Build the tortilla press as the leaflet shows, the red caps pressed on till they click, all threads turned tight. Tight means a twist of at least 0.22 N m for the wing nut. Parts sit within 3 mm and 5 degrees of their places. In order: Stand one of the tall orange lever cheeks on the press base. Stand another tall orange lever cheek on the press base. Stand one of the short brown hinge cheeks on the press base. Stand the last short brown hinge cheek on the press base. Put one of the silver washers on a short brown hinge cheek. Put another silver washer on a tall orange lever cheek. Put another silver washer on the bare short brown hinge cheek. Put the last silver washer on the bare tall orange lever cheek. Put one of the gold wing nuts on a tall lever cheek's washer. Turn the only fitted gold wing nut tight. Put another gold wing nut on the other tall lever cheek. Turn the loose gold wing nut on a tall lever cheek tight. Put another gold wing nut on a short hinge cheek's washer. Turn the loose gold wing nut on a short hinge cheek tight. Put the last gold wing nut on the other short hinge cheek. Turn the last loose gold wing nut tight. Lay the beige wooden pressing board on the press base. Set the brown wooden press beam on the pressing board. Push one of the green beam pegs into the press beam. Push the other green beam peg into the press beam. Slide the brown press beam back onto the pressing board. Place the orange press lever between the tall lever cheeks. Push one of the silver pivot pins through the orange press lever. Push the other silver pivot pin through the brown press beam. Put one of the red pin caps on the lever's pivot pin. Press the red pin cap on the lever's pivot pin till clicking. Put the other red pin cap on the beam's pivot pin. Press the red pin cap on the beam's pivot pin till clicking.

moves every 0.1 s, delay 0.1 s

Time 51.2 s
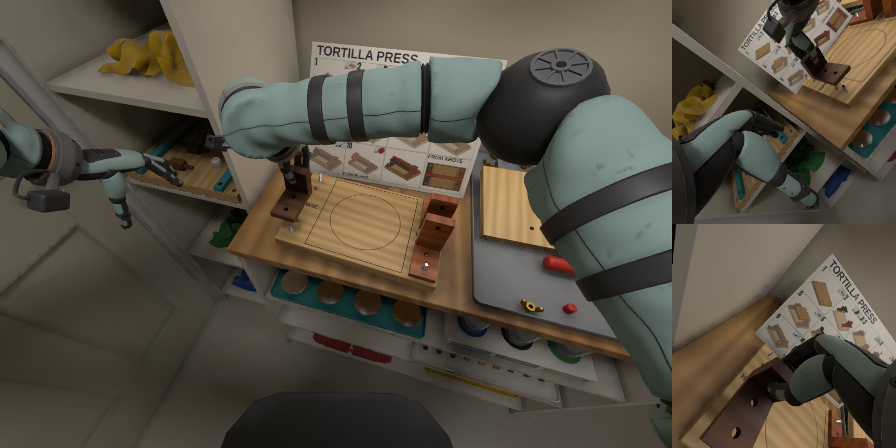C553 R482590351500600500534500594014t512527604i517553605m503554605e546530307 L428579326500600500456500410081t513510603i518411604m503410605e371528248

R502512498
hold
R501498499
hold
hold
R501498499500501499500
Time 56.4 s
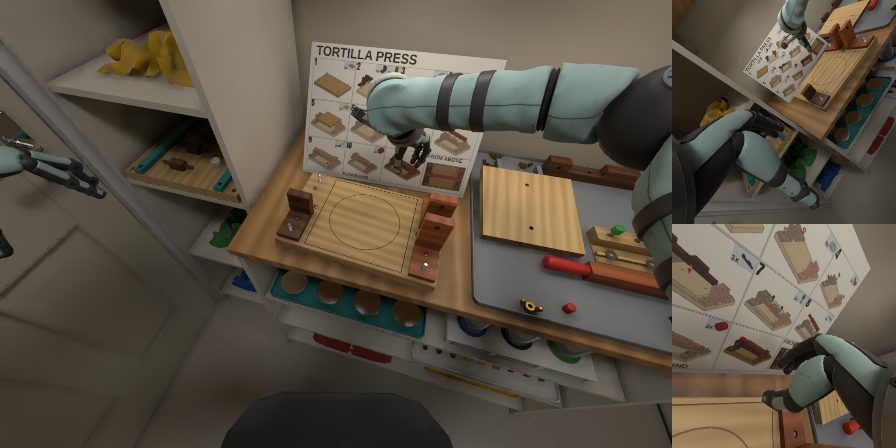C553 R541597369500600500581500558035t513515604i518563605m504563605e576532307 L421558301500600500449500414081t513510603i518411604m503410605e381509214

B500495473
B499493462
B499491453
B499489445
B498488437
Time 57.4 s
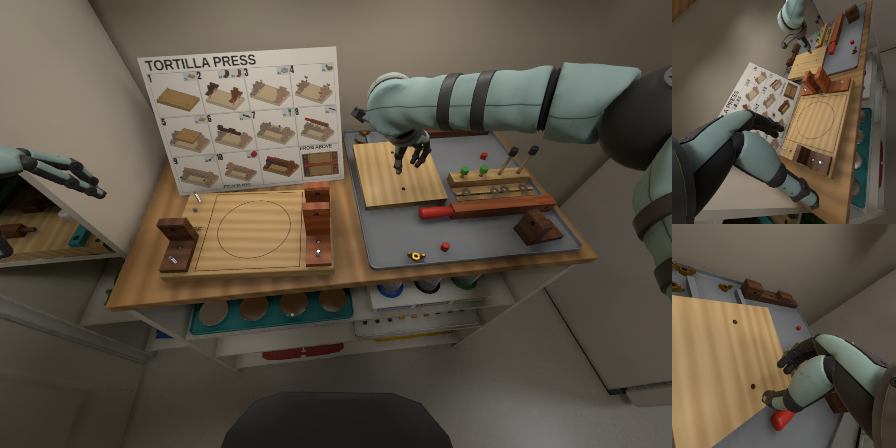C553 R541597368500600500581500558035t513515604i518563605m504563605e573532309 L421558301500600500449500414081t513510603i518411604m503410605e381509210

B499486427
B498487432
B498488438
B499490445
B499492454
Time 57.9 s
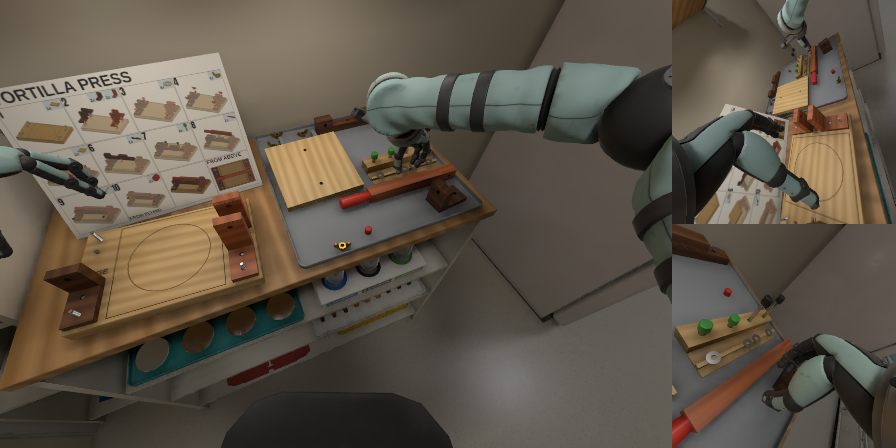C553 R541597368500600500581500558035t513515604i518563605m504563605e573532309 L421558301500600500449500414081t513510603i518411604m503410605e380509211

R499498499 B499493464
B500495474
B500497485
hold
hold
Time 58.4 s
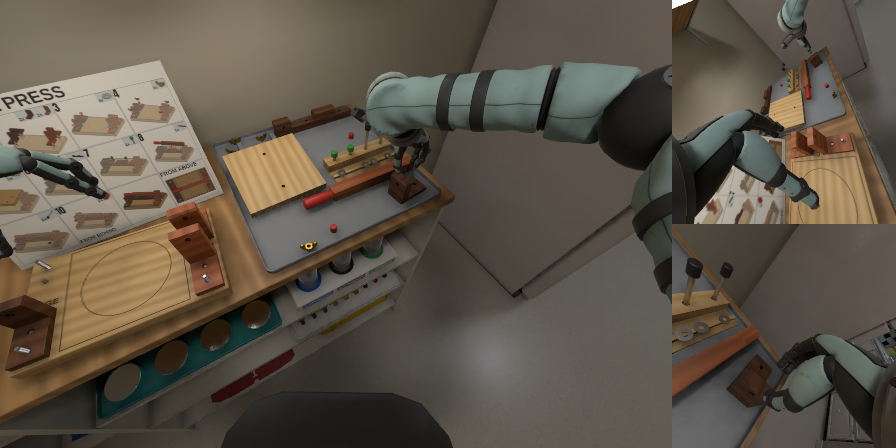C553 R541597368500600500581500558035t513515604i518563605m504563605e576532307 L421558301500600500449500414081t513510603i518411604m503410605e381509214

hold
hold
hold
hold
R501506500
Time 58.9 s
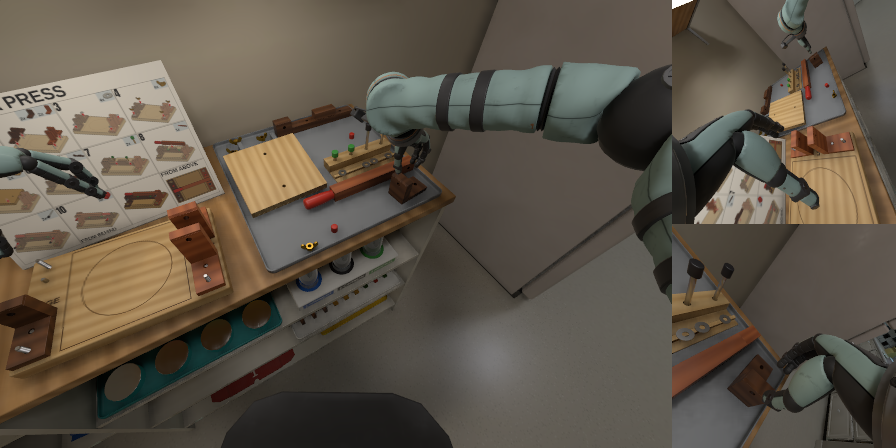C553 R541597369500600500581500558035t513515604i518563605m504563605e576532307 L421558301500600500449500414081t513510603i518411604m503410605e381509214

R500512501
R500508501
hold
hold
R501499498
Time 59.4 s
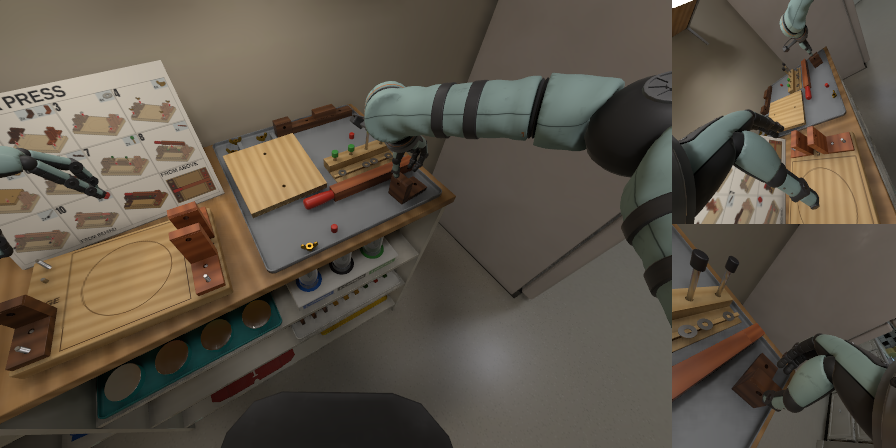C553 R541601369500600500581500558035t513515604i518563605m504563605e575535308 L421558301500600500449500414081t513510603i518411604m503410605e381509214

R501501498
R501510498
R501520499
R501521499
R501517499
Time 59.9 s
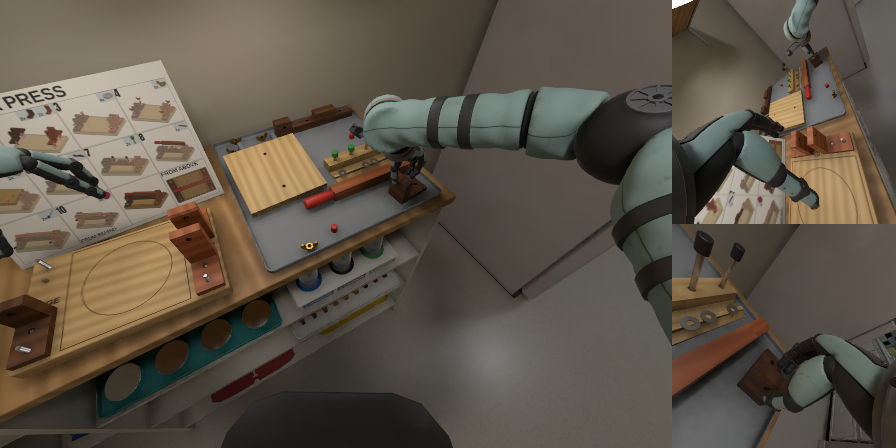C553 R541607369500600500581500558035t513515604i518563605m504563605e575538308 L421558301500600500449500414081t513510603i518411604m503410605e381509214

R500509498
hold
R501498499
Rt500502500i500498500m500497500
Rt500508500i500492500m500492500
Rt500511500i500489500m500488500
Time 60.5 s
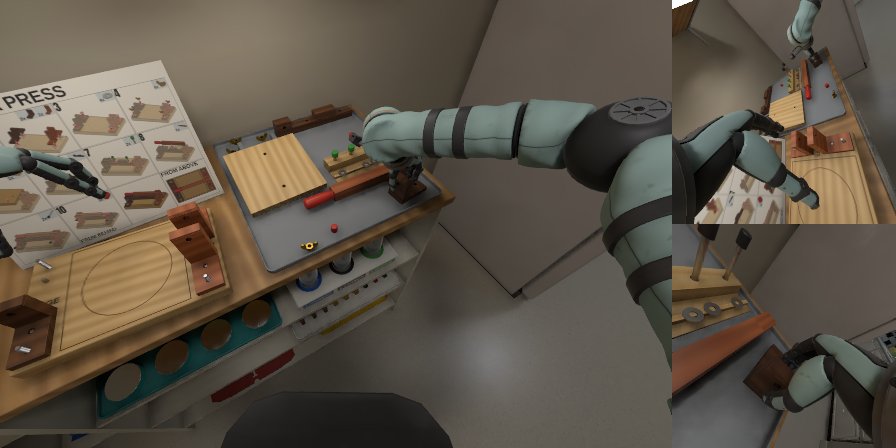C553 R541611369500600500581500558034t513516604i518562605m504563605e574541309 L421558301500600500449500414081t513510603i518411604m503410605e381509214

Rt500511500i500490500m500490500
Rt500505499i500497499m500498499
Rt501513496i500493497m500497498
Rt502523491i499487495m500494496
Rt502523490i499485494m500492496
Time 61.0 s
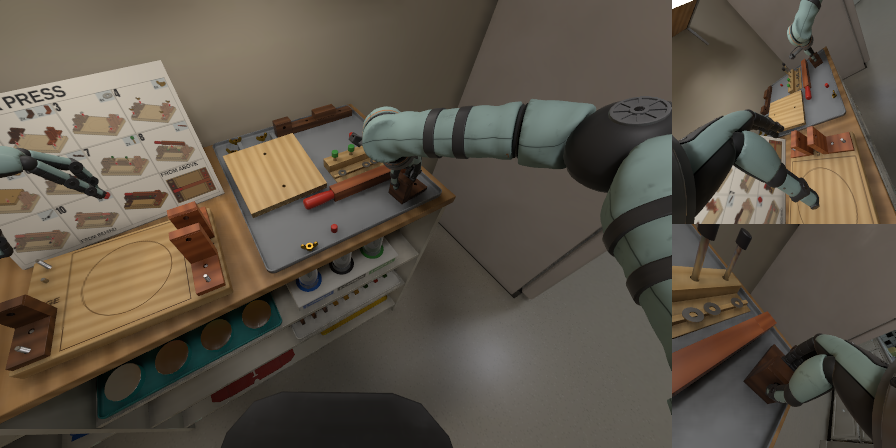C553 R541611369500600500581500558016t513525604i518554605m504554605e574541309 L421558301500600500449500414081t513510603i518411604m503410605e381509214

Rt502523490i499484494m500491496
Rt502522491
Rm500491497
hold
hold
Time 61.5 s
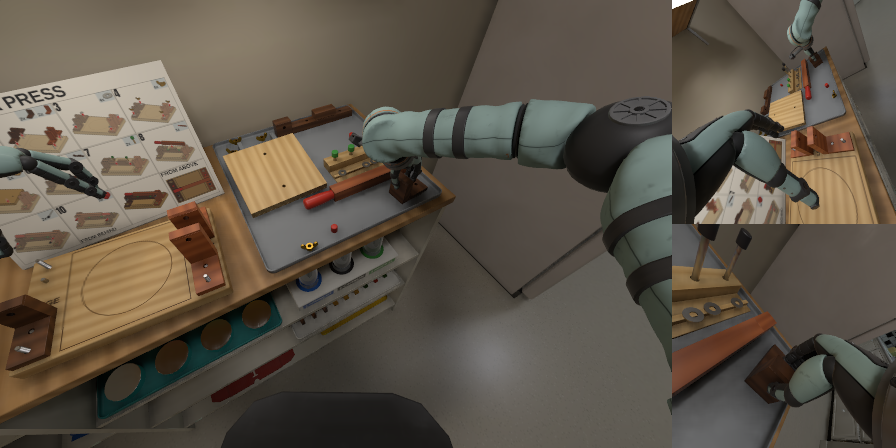C553 R541611369500600500581500558014t513526604i517553605m503553605e574541308 L421558301500600500449500414081t513510603i518411604m503410605e381509214

hold
hold
hold
R502498499
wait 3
R500486498
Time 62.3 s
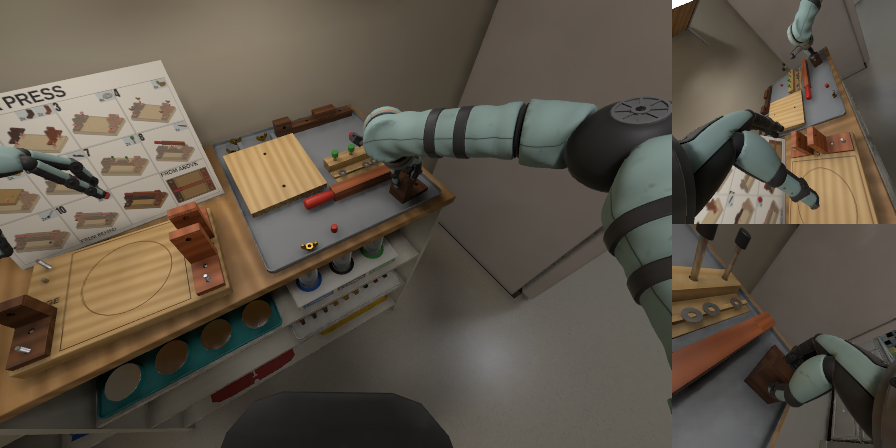C553 R541611369500600500581500558014t513526604i517553605m503553605e575541308 L421558301500600500449500414081t513510603i518411604m503410605e381509214

R498472497500498500500
R488463492500491500500
R476459486500484500500
R468458482500480500500
R465458480500477500500
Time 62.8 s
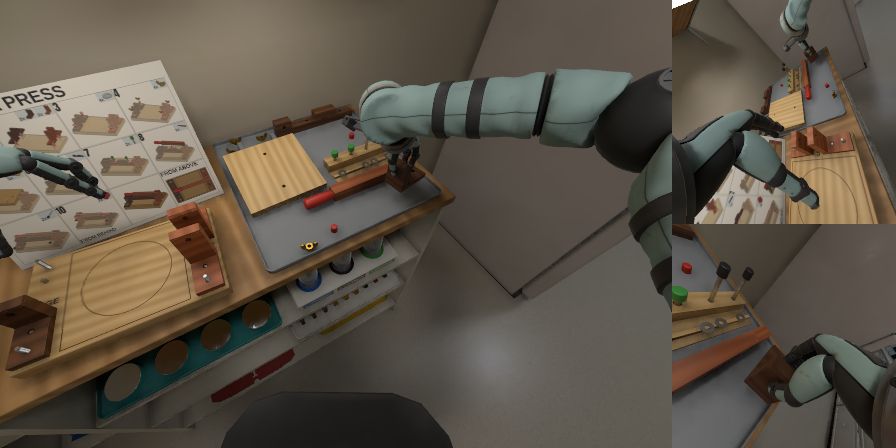C553 R535596366500600500573500568014t513526604i517553605m503553605e576532307 L421558301500600500449500414081t513510603i518411604m503410605e381509214

R464459480500476500500
R465461481499478500500
R472469484499482501500
R481478489500487501500
R491487494500493500500
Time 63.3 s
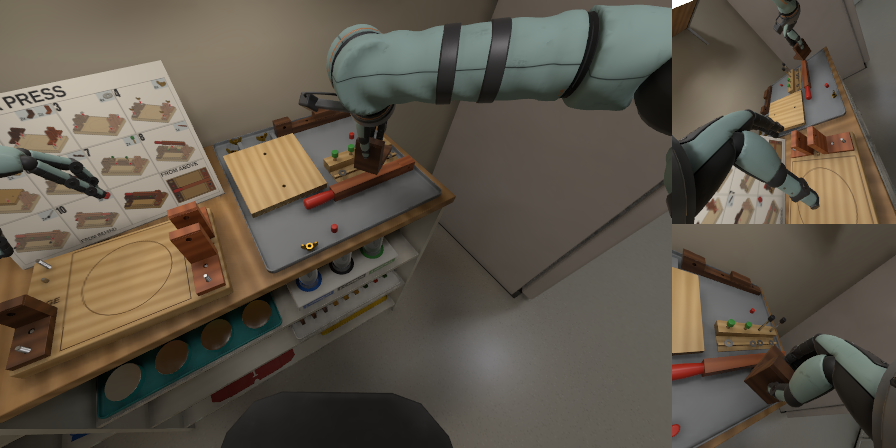C553 R516576356500600500539500592014t513526604i517553605m503553605e575522305 L421558301500600500449500414081t513510603i518411604m503410605e381509214

hold
hold
hold
hold
hold
B500503506
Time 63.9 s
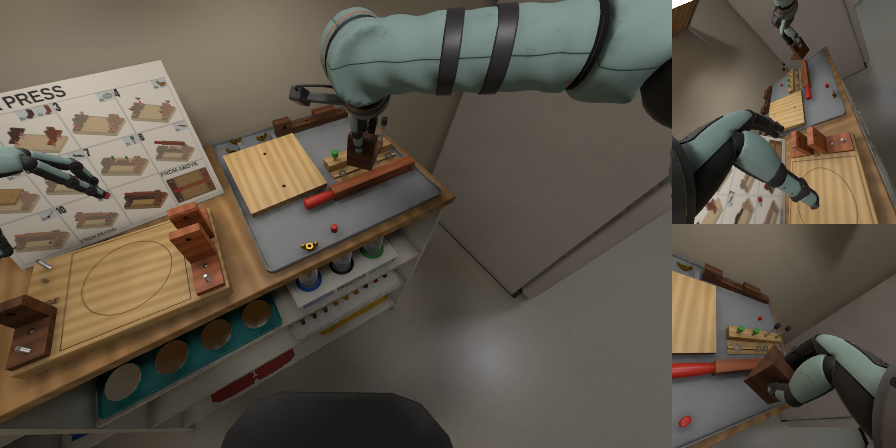C553 R513573355500600500533500594014t513526604i517553605m503553605e575520304 L421558301500600500449500414081t513510603i518411604m503410605e381509214

B500507516
B499512527
B498517538
Rt501523491 B498522548
B498526556
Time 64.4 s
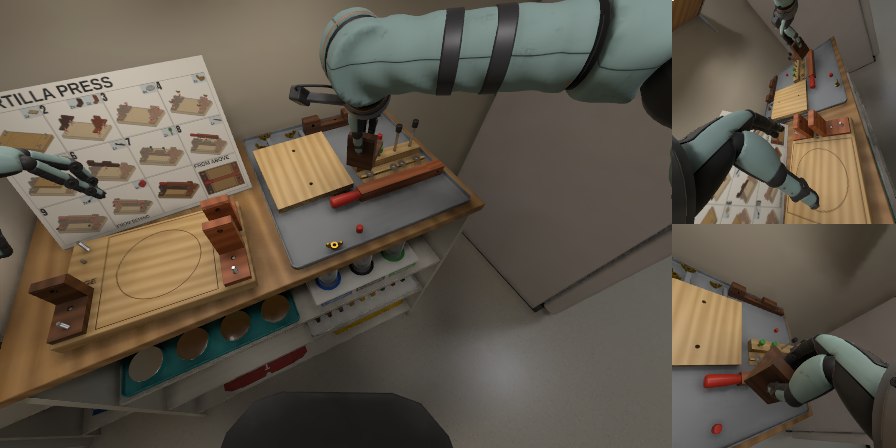C553 R513573355500600500533500594014t513526604i517553605m503553605e577520303 L421558301500600500449500414081t513510603i518411604m503410605e382509216

B498529563
B497531569
B496533573
B496534575
B496534576
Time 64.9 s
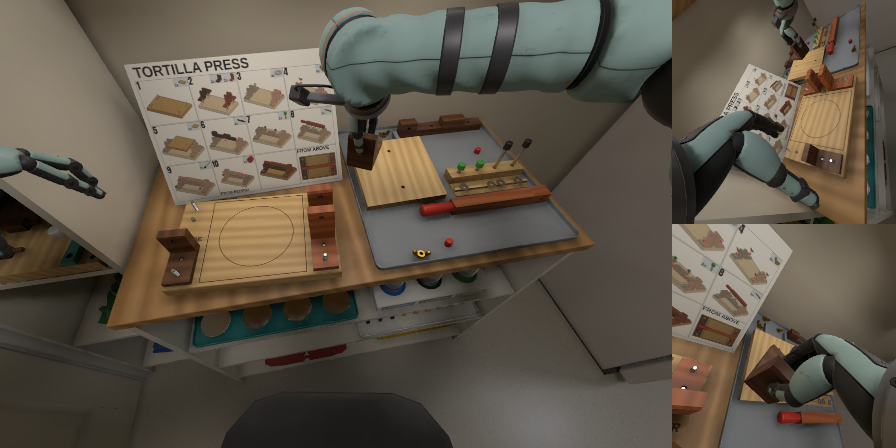C553 R513573355500600500533500594014t512526604i517553604m503553605e579520302 L421558301500600500449500414081t513510603i518411604m503410605e383509217

B496533575
B497532571
B497530566
B497527560
B498524553
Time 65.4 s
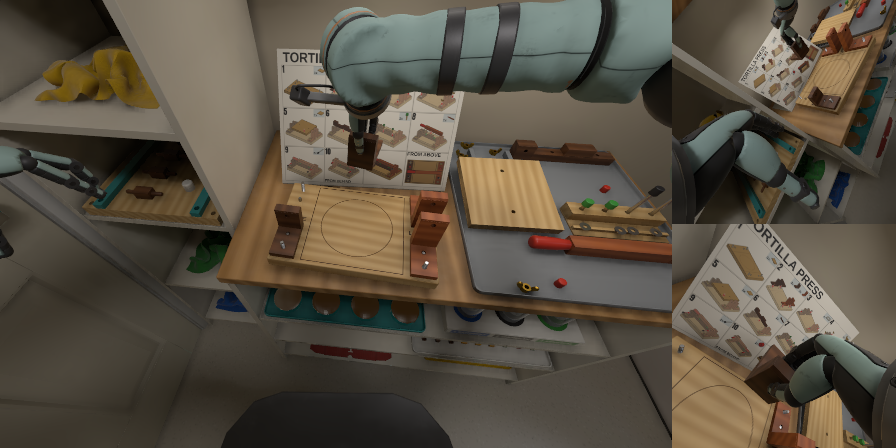C553 R513573355500600500533500594014t512526604i517553604m503553605e579520302 L421558301500600500449500414081t513510603i518411604m503410605e383509216

B499520544
B499515533
B499510522
B499505511
hold
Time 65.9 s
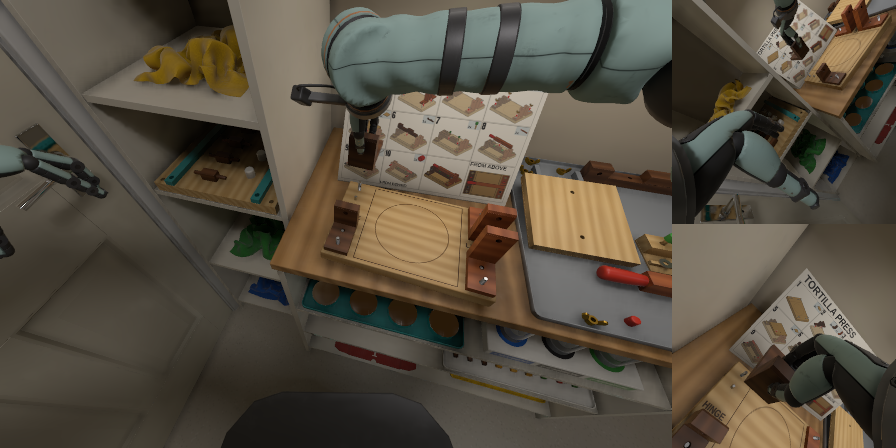C553 R514573355500600500533500594014t512526604i517553604m503553605e577520304 L422558301500600500449500414081t513510603i518411604m503410605e383509215

hold
hold
hold
hold
hold
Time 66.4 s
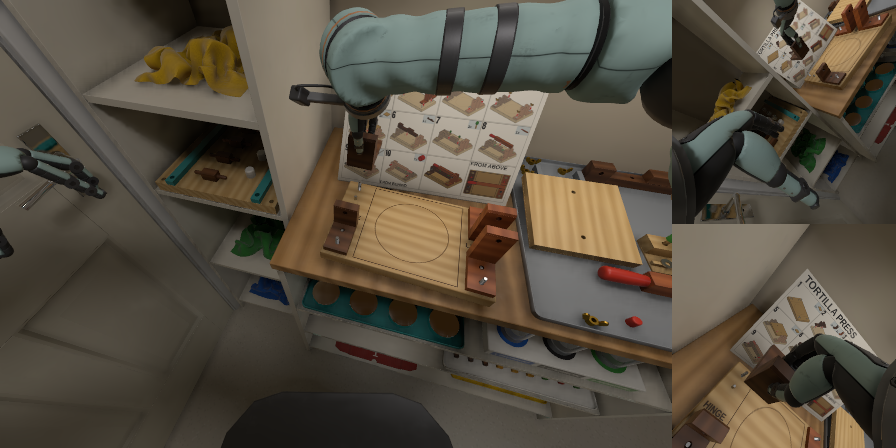C553 R513573355500600500533500594014t512526604i517553604m503553605e574520304 L421558301500600500449500414081t513510603i518411604m503410605e381509214

hold
hold
R501511499
R499524499
R497535499
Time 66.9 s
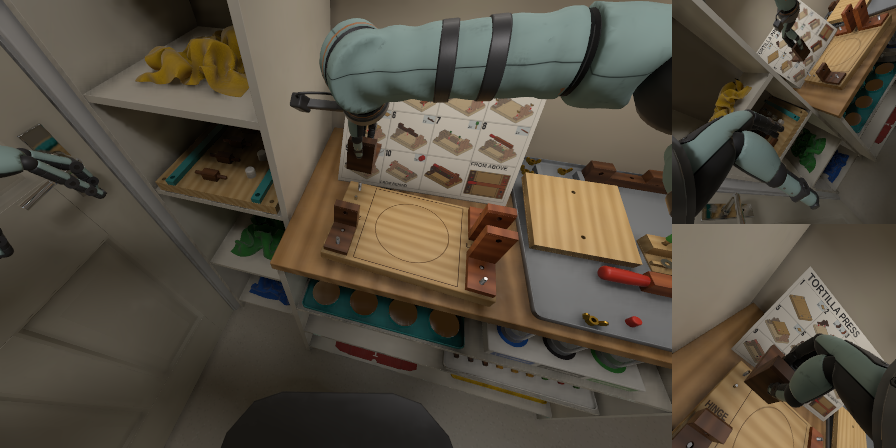C553 R513577355500600500533500594014t512526604i517553604m503553605e574522305 L421558301500600500449500414081t513510603i518411604m503410605e381509214

R496541499500499500500
R497535499
R499525499501499501500
R500512499
hold
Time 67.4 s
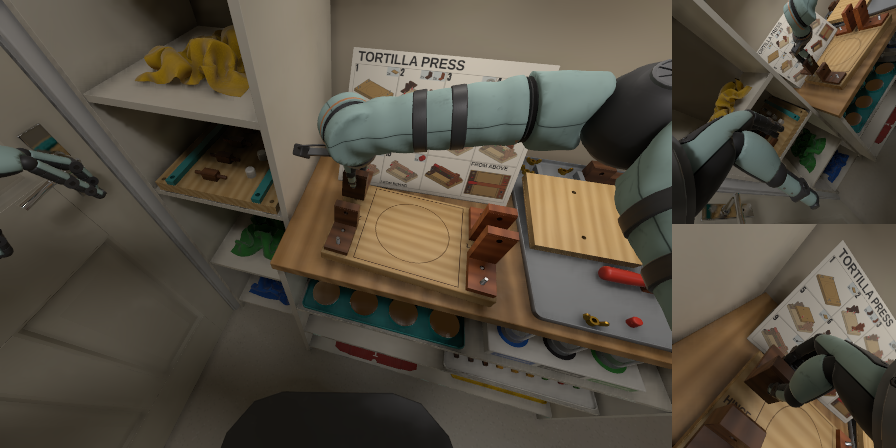C553 R511595355500600500532500595014t512526604i517553604m503553605e573533308 L421558301500600500449500414081t513510603i518411604m503410605e381509214

hold
hold
R501499499
R502501499
R502502499
R501503499
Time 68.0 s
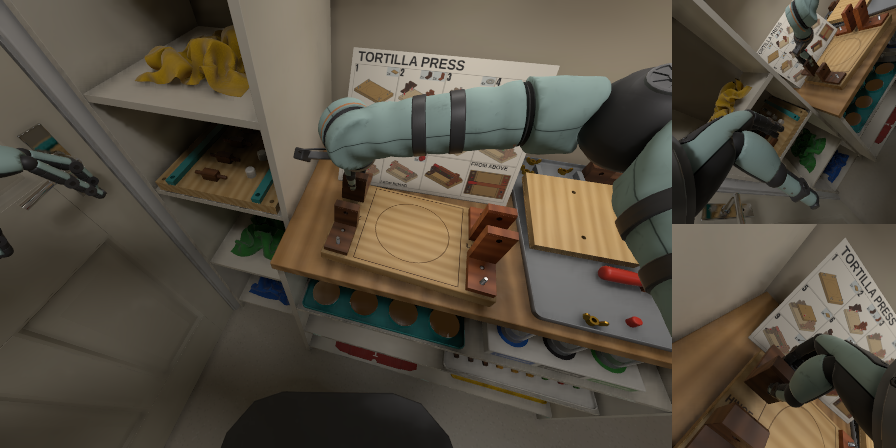C553 R511596355500600500532500595014t512526604i517553604m503553605e573534308 L421558301500600500449500414081t513510603i518411604m503410605e381509214

R501504498
R501504498
R501503499
R501503499
R501503499501501499500
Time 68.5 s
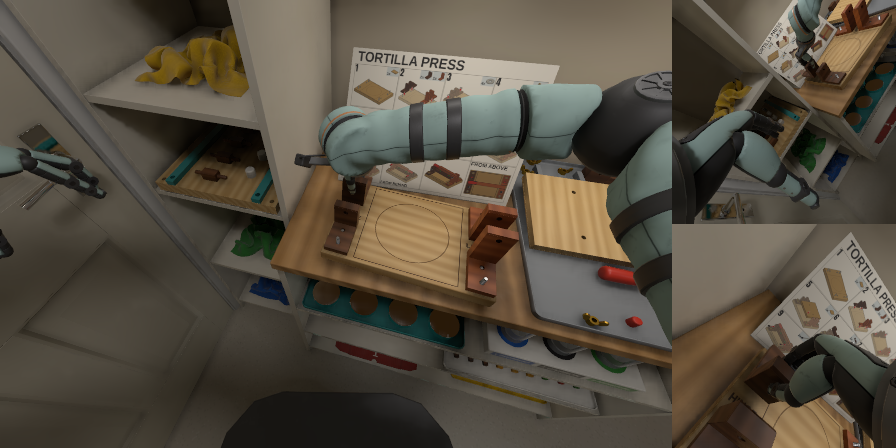C553 R511599355500600500532500595014t512526604i517553604m503553605e573535308 L421558301500600500449500414081t513510603i518411604m503410605e381509214

R500503499
R500503498501500499500
R501503498
R501503499501500500500
R501504499
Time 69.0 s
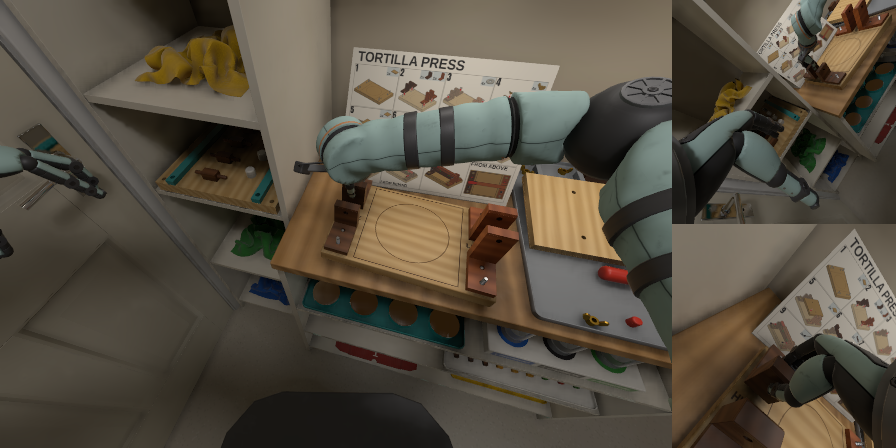C553 R511602355501600501533498594014t512526604i517553604m503553605e571537309 L421558301500600500449500414081t513510603i518411604m503410605e381509214

R501504499
R501503499
R501503499
hold
hold
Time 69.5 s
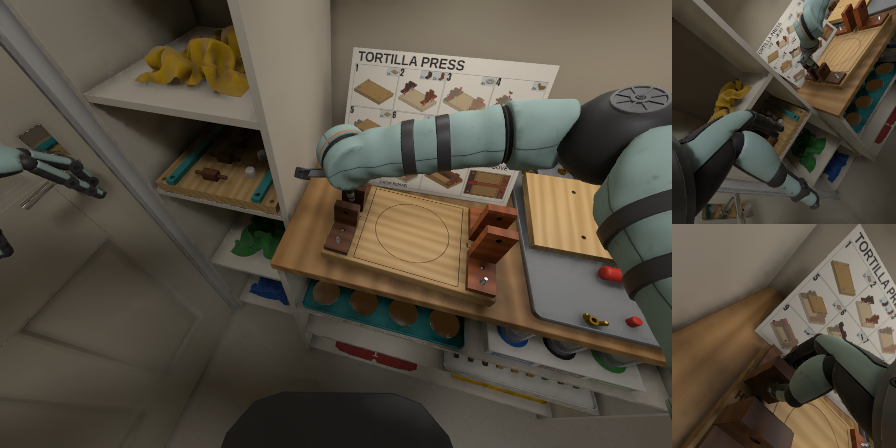C553 R511605355501600502533498594014t512526604i517553604m503553605e571539309 L421558301500600500449500414081t513510603i518411604m503410605e381509214

Rt502518494i500489496m501493497
Rt501506498i500496499m500497499
Rt500499500i500501500m500501500
Rt500499500i500501500
Rt500499500i500502500m500502500
Rt500498500i500502500m500502500
R501499499t500494500i500506500m500506500
Ri500506500
